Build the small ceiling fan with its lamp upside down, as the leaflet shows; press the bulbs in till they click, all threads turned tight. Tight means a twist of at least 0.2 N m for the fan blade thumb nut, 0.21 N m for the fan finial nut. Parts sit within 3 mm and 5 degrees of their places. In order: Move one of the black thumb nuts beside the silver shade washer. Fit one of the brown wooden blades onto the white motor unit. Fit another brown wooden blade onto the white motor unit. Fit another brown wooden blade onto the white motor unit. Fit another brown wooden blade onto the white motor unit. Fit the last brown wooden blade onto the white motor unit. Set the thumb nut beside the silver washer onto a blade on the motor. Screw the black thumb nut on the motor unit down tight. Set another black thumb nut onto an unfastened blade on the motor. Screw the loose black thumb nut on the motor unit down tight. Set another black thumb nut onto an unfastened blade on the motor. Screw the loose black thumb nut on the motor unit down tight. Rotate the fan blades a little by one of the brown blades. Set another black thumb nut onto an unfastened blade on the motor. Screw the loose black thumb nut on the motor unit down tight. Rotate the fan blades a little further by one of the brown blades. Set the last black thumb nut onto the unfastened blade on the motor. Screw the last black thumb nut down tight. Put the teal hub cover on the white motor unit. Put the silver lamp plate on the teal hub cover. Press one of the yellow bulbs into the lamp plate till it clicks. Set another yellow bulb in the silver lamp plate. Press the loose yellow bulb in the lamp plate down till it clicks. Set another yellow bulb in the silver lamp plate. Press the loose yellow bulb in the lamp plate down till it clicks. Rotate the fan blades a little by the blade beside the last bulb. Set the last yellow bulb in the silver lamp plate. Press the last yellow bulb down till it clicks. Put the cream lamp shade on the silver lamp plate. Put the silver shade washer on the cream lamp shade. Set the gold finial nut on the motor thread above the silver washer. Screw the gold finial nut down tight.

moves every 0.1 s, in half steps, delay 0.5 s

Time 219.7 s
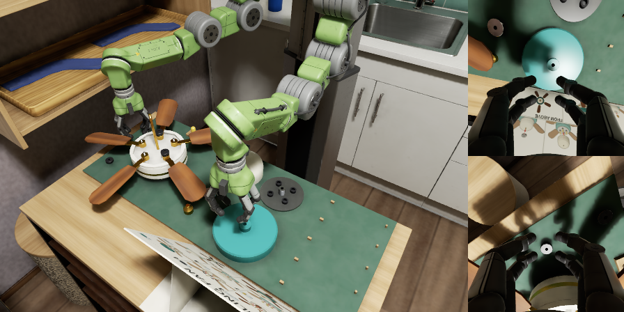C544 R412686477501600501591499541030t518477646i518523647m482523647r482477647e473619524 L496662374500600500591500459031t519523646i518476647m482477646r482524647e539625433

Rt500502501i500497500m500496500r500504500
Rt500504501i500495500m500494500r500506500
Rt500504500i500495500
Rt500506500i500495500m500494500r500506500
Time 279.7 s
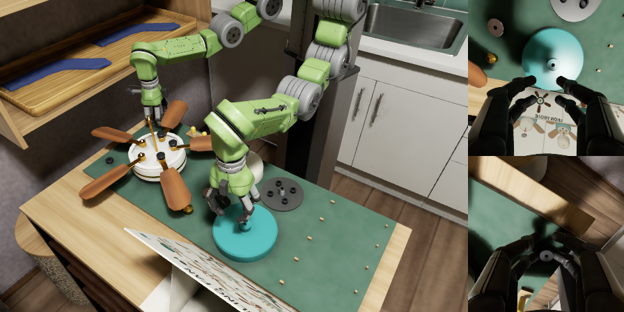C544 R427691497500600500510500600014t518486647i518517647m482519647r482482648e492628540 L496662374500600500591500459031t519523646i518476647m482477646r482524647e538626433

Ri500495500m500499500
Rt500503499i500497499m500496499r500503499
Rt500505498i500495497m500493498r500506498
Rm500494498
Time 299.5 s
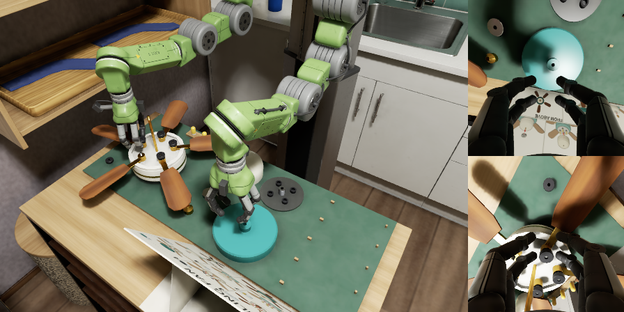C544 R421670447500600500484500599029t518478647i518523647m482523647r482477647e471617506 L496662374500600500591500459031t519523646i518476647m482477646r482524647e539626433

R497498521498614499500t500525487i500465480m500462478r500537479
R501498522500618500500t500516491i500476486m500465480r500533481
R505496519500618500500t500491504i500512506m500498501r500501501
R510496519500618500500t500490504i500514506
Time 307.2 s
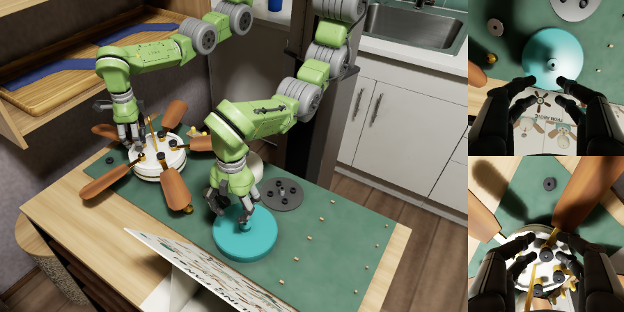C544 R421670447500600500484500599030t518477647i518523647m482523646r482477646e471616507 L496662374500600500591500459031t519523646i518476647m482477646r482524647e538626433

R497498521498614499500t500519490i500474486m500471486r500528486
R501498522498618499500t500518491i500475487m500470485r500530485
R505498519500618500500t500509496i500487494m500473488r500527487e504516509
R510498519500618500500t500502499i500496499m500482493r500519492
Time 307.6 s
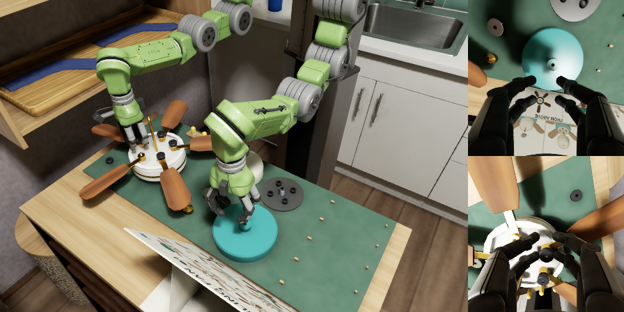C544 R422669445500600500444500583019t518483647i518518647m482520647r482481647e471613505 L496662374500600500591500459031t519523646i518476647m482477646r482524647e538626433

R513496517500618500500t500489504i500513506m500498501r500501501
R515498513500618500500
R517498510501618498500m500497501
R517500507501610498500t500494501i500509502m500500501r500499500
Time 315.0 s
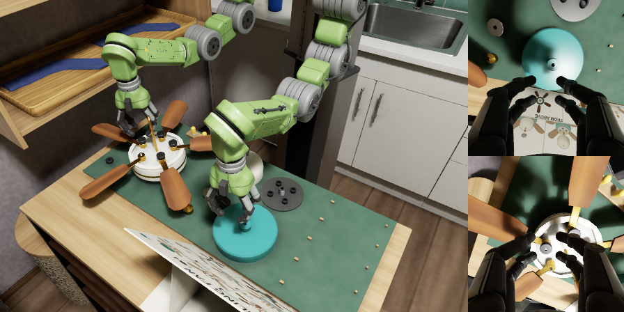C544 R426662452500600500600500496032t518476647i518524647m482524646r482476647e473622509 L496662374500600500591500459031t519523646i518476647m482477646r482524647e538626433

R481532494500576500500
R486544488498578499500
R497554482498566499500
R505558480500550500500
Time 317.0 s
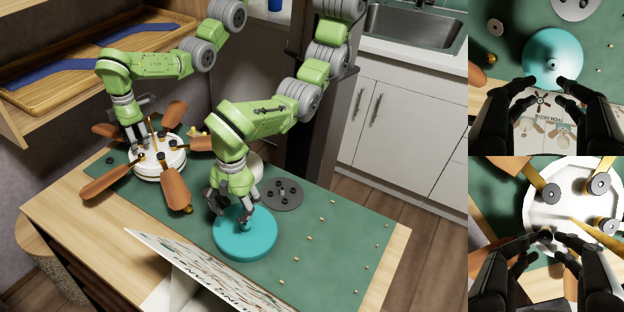C544 R422670445500600500558500418023t518480647i518519647m482520646r482481647e469629503 L496662374500600500591500459031t519523646i518476647m482477646r482524647e538626433

R499496509498532499500m500464473
R499496509500534500500
R500496507500536500500
R500496507500536500500
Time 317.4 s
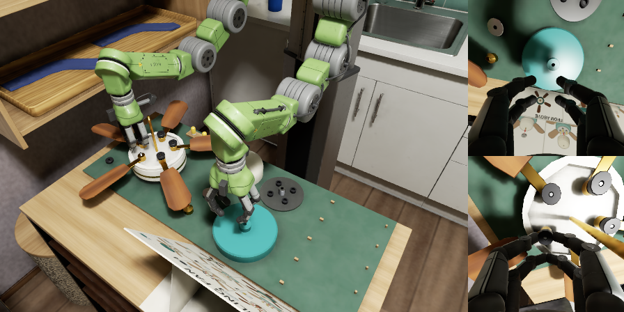C544 R422670445500600500556500417017t519483645i518516645m482505640r482496640e469630503 L496662374500600500591500459031t519523646i518476647m482477646r482524647e538626433

R499496509500536500500
R500496507500534500500
R501496505500522500500
hold
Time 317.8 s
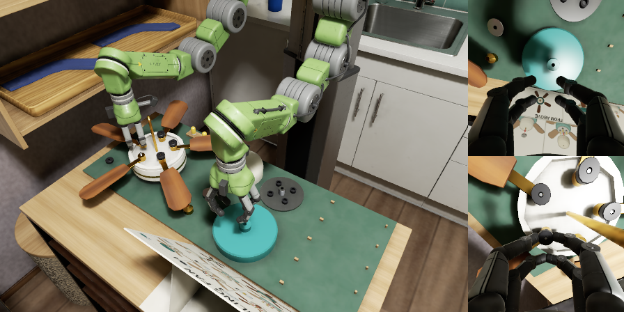C544 R422670446500600500534500406017t518484645i518516645m482504640r482495641e469630503 L496662374500600500591500459031t519523646i518476647m482477646r482524647e538626433

hold
hold
hold
R501494503
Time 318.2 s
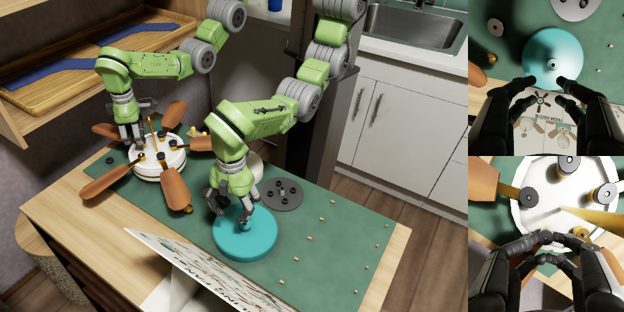C544 R421670447500600500511500401017t517484645i518516645m482504640r482495641e469631504 L496662374500600500591500459031t519523646i518476647m482477646r482524647e538626433

hold
R502494504
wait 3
Rt501522489i499467483m500478487r500523486
Rt500502499i500496499m500497499r500503499
Rt500499500i500501500m500501500r500499500
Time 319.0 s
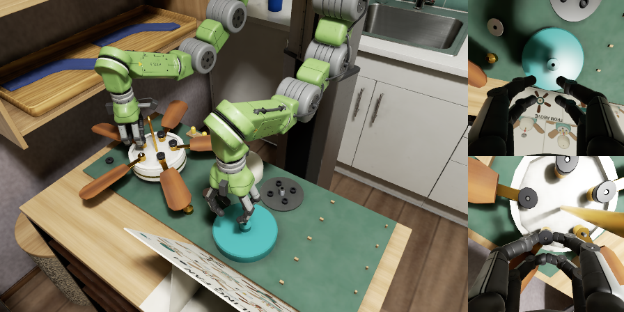C544 R421670447500600500510500400017t517484645i518516645m482504640r482495641e469631504 L496662374500600500591500459031t519523646i518476647m482477646r482524647e538626433

Rt500499500
Rt500499499i500501499m500501499r500499499
R501498503t500498500i500501500m500501500r500499500
Rt501495500i500504500m500509502r500491502
Rt501495501m500513504r500488504
Rm500513504r500488504
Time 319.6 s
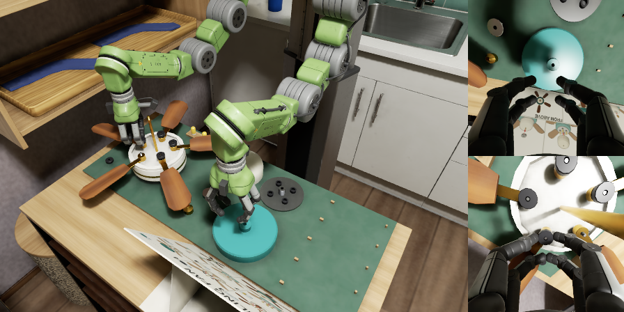C544 R421669447500600500509500400021t517481646i518519646m482506642r482493642e469631504 L496662374500600500591500459031t519523646i518476647m482477646r482524647e538626433

Rt500500501i500502500m500509503r500491503
Rm500505501
Rm500503501
Rm500502501r500498500
hold
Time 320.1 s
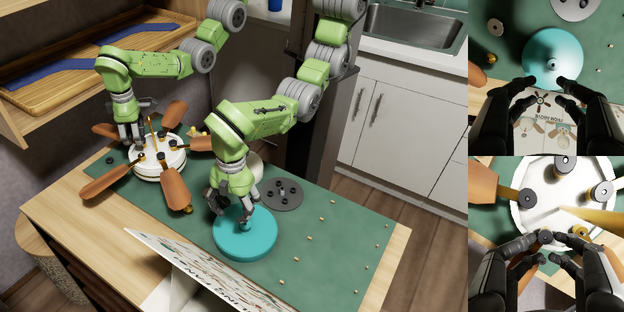C544 R421669447500600500509500400029t518477646i518522646m482514643r482486643e469631504 L496662374500600500591500459031t519523646i518476647m482477646r482524647e538626433

Rt501499500r500499500
hold
hold
R501500503
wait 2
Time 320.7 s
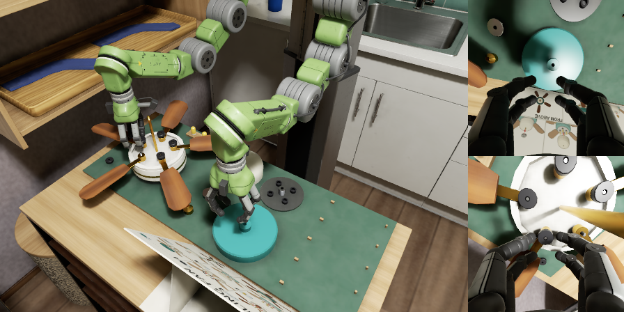C544 R421669447500600500509500400032t519476647i518524646m482524647r482476646e469631504 L496662374500600500591500459031t519523646i518476647m482477646r482524647e538626433

hold
R503498499500472500500
R505498496500442500500
R506498494500430500500
R506498494500434500500
R504498498500458500500
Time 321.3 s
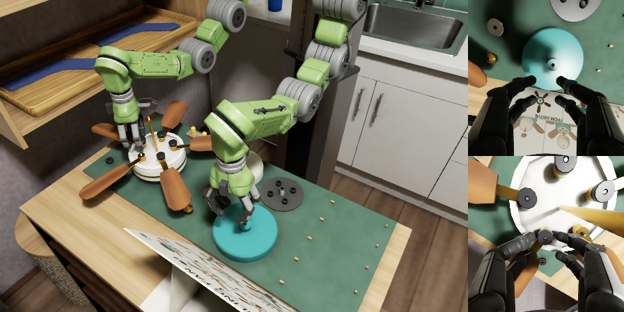C544 R421670447500600500509500400032t519476647i518524646m482524647r482476646e469631504 L496662374500600500591500459031t519523646i518476647m482477646r482524647e538626433

hold
hold
hold
R501498503t500506500i500495500m500494500r500505500
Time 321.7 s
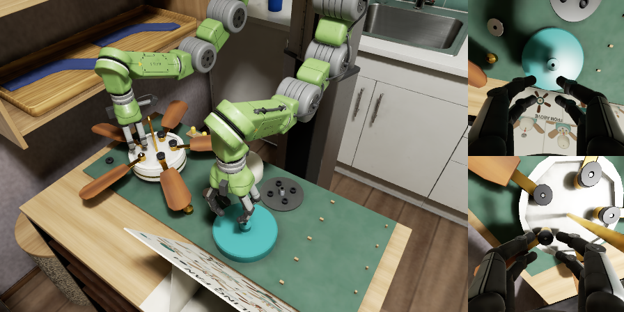C544 R422670446500600500547500412032t519476647i518524646m482524647r482476646e469630503 L496662374500600500591500459031t519523646i518476647m482477646r482524647e538626433

R499498502t500512500i500490500m500489500r500511500
Rt500505498i500494498m500493498r500507498
Rt500516493i500477490m500477490r500523490
R502498501t499530483i500459475m500462475r500538476
Rt499538476i500450463m500457466r500542467
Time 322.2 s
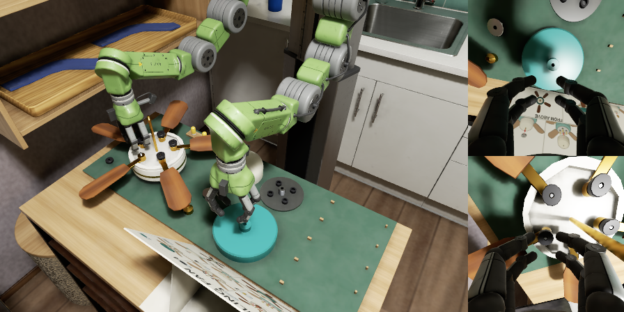C544 R422670445500600500558500418032t519476647i518524646m482524647r482476646e469629503 L496662374500600500591500459031t519523646i518476647m482477646r482524647e538626433

Rt500537476i500452464m500465472r500535473
Rt501539475i500451463m500464471r500536472
hold
hold
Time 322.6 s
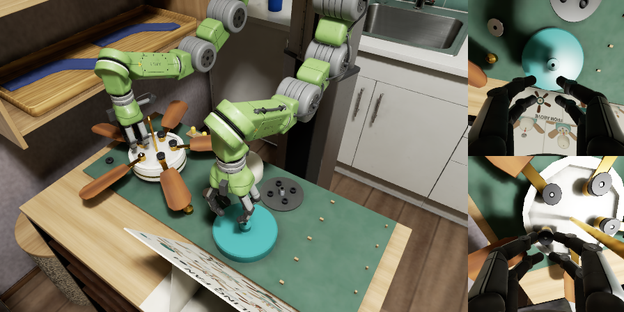C544 R422670445500600500558500418020t519482646i518518645m482506642r482493641e469629503 L496662374500600500591500459031t519523646i518476647m482477646r482524647e538626433

R501494503500510500500
R500494504500524500500
R497494505499532502500
R494494506499536502500
R494494506500536500500
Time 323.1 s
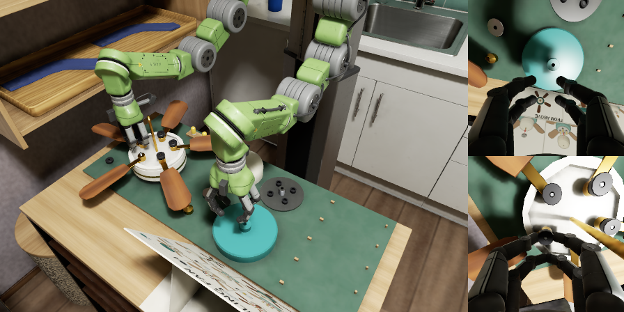C544 R422670445500600500558500419018t518483645i518517645m482505641r482496640e469629503 L496662374500600500591500459031t519523646i518476647m482477646r482524647e538626433

R493494505500538500500
R493494505499538502500t499536477i500451463
R494494506499538502500
R494494506499530502500
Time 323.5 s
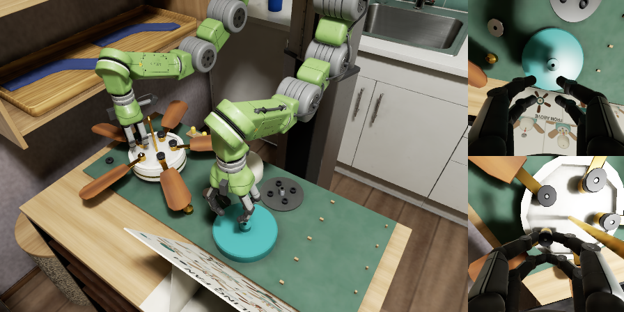C544 R422670446500600500547500412016t519484645i518516645m482505641r482496640e469630503 L496662374500600500591500459031t519523646i518476647m482477646r482524647e538626433

R493494505500516500500
hold
hold
hold
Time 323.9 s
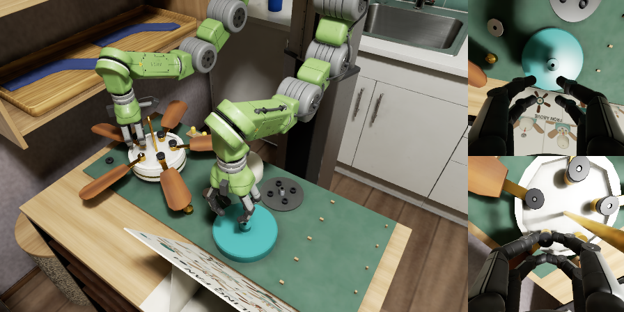C544 R422670447500600500522500403016t519484645i518516645m482505641r482496640e469631504 L496662374500600500591500459031t519523646i518476647m482477646r482524647e538626433

Rt501524488i500467482m500476485r500524485
Rt500504498i500493498m500495498r500505498
Rt500499500i500501500m500501500r500499500
Rt500499500
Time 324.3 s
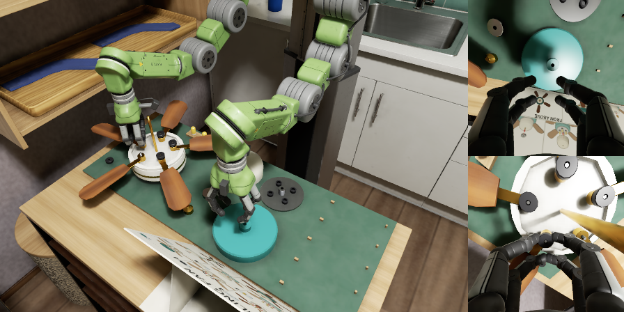C544 R422670447501600500510500401016t517484645i518516645m482505641r482496640e469631504 L496662374500600500591500459031t519523646i518476647m482477646r482524647e538626433

Rt500499499i500500499m500501499r500499499
Rt500499500i500501500m500501500r500499500
Rt500497500i500502500m500502500r500497500
Ri500502499m500502500
Rt500499500
Ri500501500m500508502r500493502
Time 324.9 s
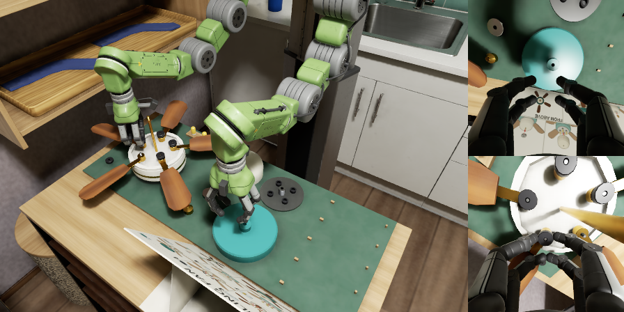C544 R421670447500600500510500400022t517481646i518519646m482507642r482493641e468631504 L496662374500600500591500459031t519523646i518476647m482477646r482524647e538626433

Rt501499501i500502501m500511504r500490504
Rm500511504r500489504
Rt501498501i500502501m500508503r500492503
Rr500495502
Rm500503501r500497501
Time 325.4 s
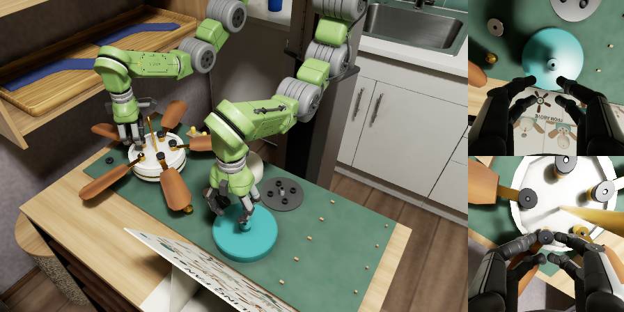C544 R421669447500600500509500400027t517478646i518521645m482509641r482491641e468631504 L496662374500600500591500459031t519523646i518476647m482477646r482524647e538626433

R501496503
R501488503
R501474503
R500460507
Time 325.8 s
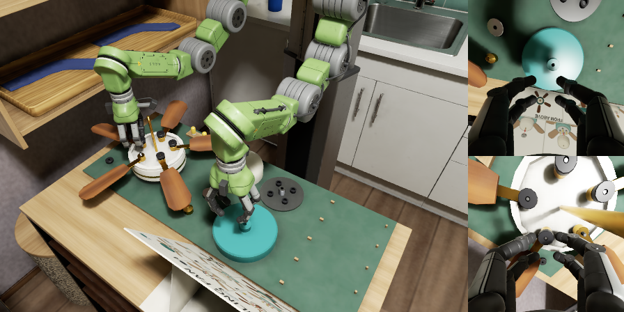C544 R421669447500600500509500400030t518477646i518523646m482521646r482480645e468631504 L496662374500600500591500459031t519523646i518476647m482477646r482524647e538626433

R496450519
R490450538
R482456559
R474468582
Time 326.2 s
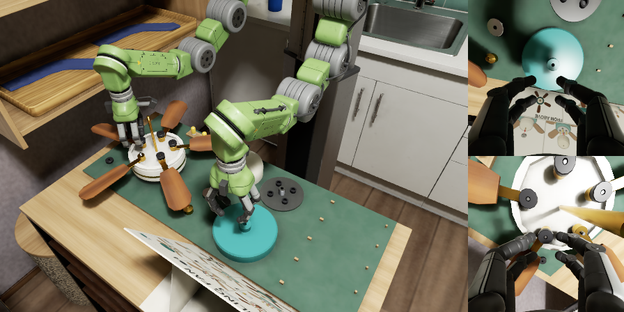C544 R421668447500600500509500400031t518476647i518524646m482523646r482477646e468630504 L496662374500600500591500459031t519523646i518476647m482477646r482524647e538626433

R468480597
R464486604
R465490602500500500500
R469492591
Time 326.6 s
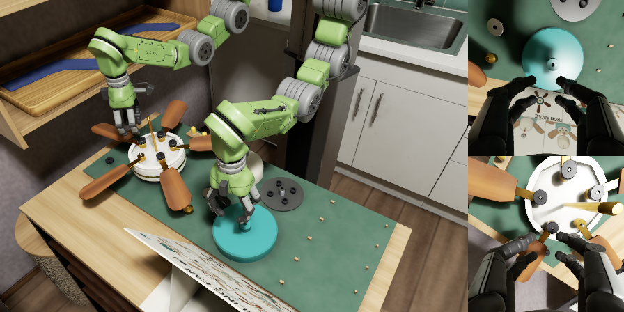C544 R419658452500600500509500400031t518476647i518524646m482523646r482477646e468625505 L496662373500600500591500459031t519523646i518476647m482477646r482524647e538626433

R473494575
R482494552
R491496532
R497498514
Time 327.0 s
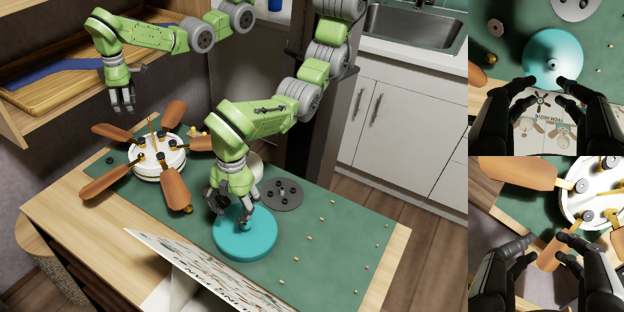C544 R412654473500600500509500400031t518476647i518524646m482523646r482477646e468620517 L496662374500600500591500459031t519523646i518476647m482477646r482524647e538626433

hold
R502498501
hold
L501494503
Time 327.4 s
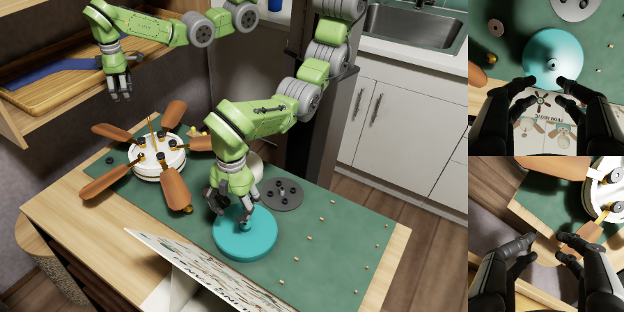C544 R407653487500600499509499400031t518476647i518524646m482523646r482477646e468619525 L496662374500600500591500459031t519523646i518476647m482477646r482524647e538626433

L501488503
L499482506500502500500
L493482517500510500500
L483486530500518500500t500499500i500503499m500501500r500497499
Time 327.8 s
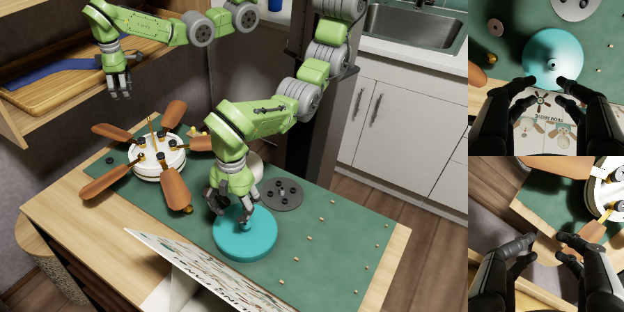C544 R407654488500600500509500400031t518476647i518524646m482523646r482477646e468619526 L496662374500600500591500459031t519523646i518476647m482477646r482524647e538626433

L470498548500530500500t500492498i500513496m500511497r500487496
L457510563500540500500t500499500i500503499m500501500r500497499
L448524574500550500500i500498501m500499501r500502501
L446536578500552500500
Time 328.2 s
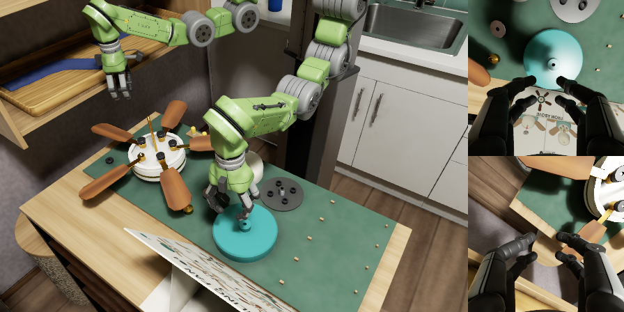C544 R407654488500600500509500400031t518476647i518524646m482523646r482477646e468619526 L495660374500600500591500458031t519523646i518476647m482477646r482524647e538625433

L447542576502550501500
L455542566502544501500
L467540550500534500500
L479534532500522500500
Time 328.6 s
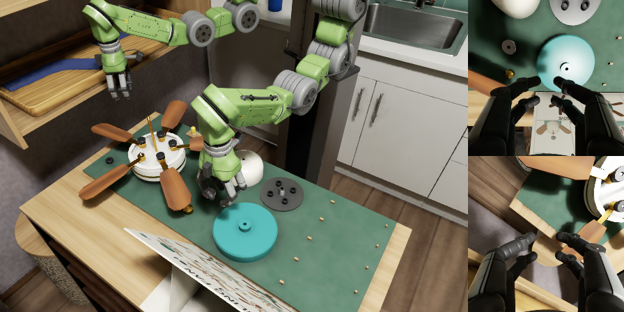C544 R407653488500600500509500400031t518476647i518524646m482523646r482477646e468619526 L488661385500600499578500437021t519520646i518483645m482481645r482517645e537625438

L491526516501510503500
L499516506
hold
L502500501500500500500
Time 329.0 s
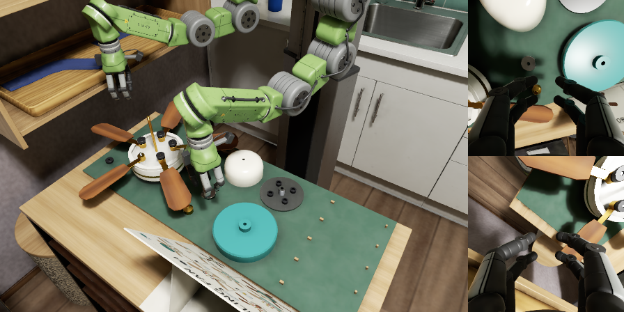C544 R407654488500600500509500400031t518476647i518524646m482523646r482477646e468619526 L477670400500600500551500414027t519522646i518479647m482479646r482522647e535631445

hold
hold
hold
hold
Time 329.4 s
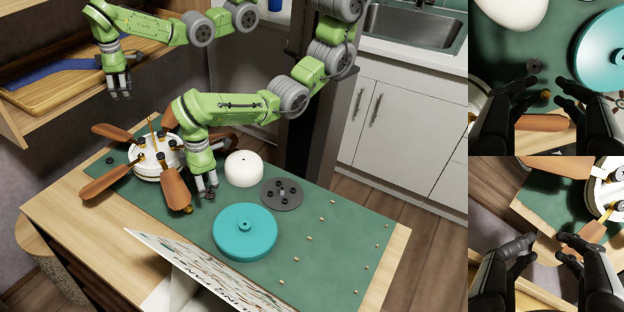C544 R407654488500600500509500400031t518476647i518524646m482523646r482477646e468619526 L475675403500600500545500411027t519522646i518479647m482479646r482522647e534635447

L504500500
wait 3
L497498498
L490498494
L483498490500502500500
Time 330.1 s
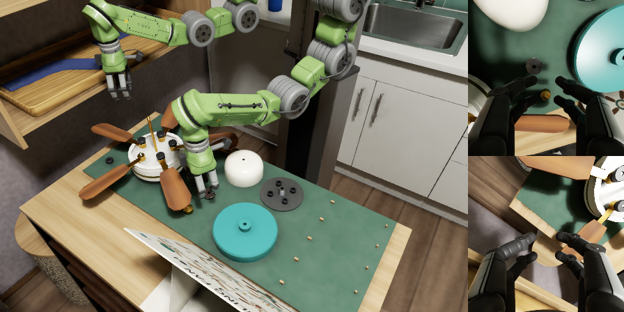C544 R407654488500600500509500400031t518476647i518524646m482523646r482477646e468619526 L475675403500600500545500411027t519522646i518479647m482479646r482522647e534635447

L477498487500506500500
L476498486500510500500
L477498484500512500500
L475498483500512500500m500499500
L472498484499512502500
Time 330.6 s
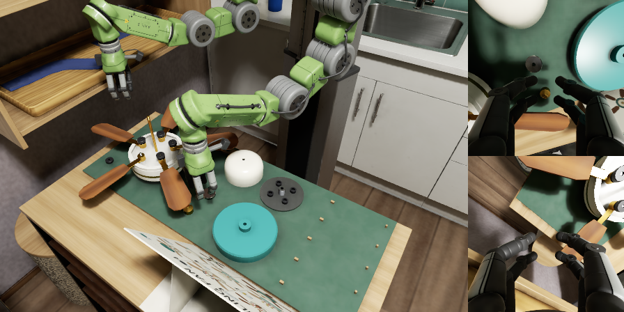C544 R407654488500600500509500400031t518476647i518524646m482523646r482477646e468619526 L474675402500600500545500411027t519522646i518479647m482479646r482522647e533634447

R499500502 L471498486499512502500
L470498488498512499500m500497501
L469498489498512499500m500495501
L471496490499512502500
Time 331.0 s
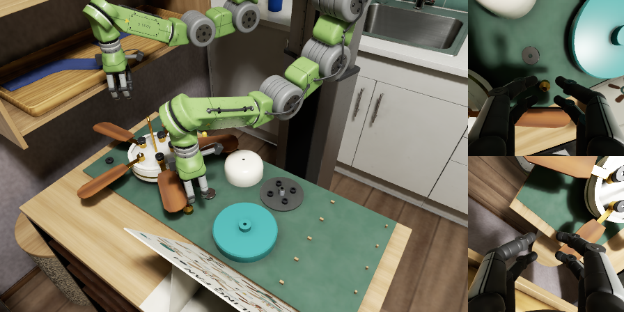C544 R407653488500600500509500400031t518476647i518524646m482523646r482477646e468619526 L469675399500600501538500407027t519522646i518479647m482479646r482522647e529632443

L476498493499510502500
L481498496500508500500m500494502
L488498500
Lm500494501
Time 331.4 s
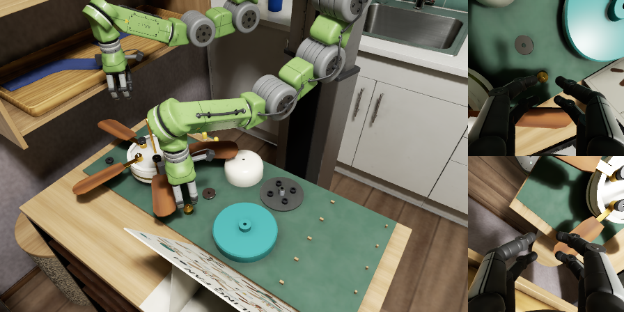C544 R407653488500600500509500400031t518476647i518524646m482523646r482477646e468619526 L463675395501600500528500404027t519522646i518479647m482481646r482522647e524630440

Lr500498499
hold
hold
hold
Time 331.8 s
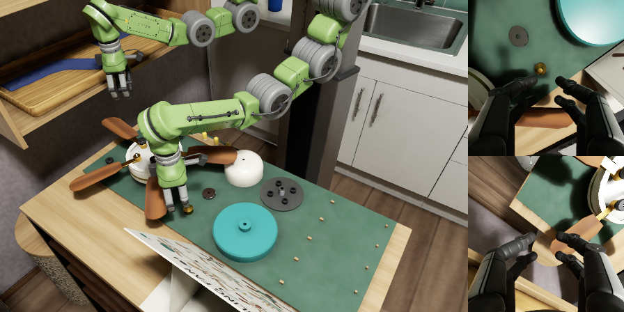C544 R407653488500600500509500400031t518476647i518524646m482523646r482477646e468619526 L459675393500600500521500402027t519522646i518479647m482479647r482523647e520627438

hold
Lr500498500
R501496503 L504496505m500498501
R501488503 L517496507
R498482499500494500500 L524496507t500502501i500498500m500498500r500500499
R496478495500480500500e492470493 L519488504m500500499r500502500e508506502
R490480490500460500500t500504500i500496500m500497500r500503500 L514478499t500501500m500502499
